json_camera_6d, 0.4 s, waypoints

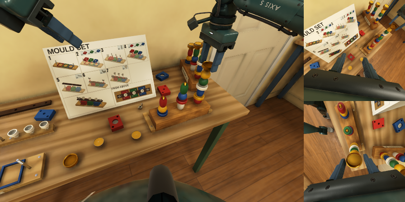R 200 -131 500, 1 72 70, -31 -66 68, 54. L -192 -141 321, 32 24 91, 84 38 -40, 51. Base. Camera 503, 0 -72 -70
{"right": {"position": [0.200, -0.131, 0.500], "rotation": [-0.950, 0.224, -0.219, -0.313, -0.659, 0.684], "gripper": 0.054}, "left": {"position": [-0.192, -0.141, 0.321], "rotation": [0.441, -0.894, 0.082, 0.837, 0.377, -0.397], "gripper": 0.051}, "base": [0.000, 0.000, 0.000]}

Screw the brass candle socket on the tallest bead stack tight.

{"right": {"position": [0.200, -0.131, 0.500], "rotation": [-0.331, 0.658, -0.676, -0.944, -0.223, 0.245], "gripper": 0.054}, "left": {"position": [-0.192, -0.141, 0.321], "rotation": [0.441, -0.894, 0.082, 0.837, 0.377, -0.397], "gripper": 0.051}, "base": [0.000, 0.000, 0.000]}
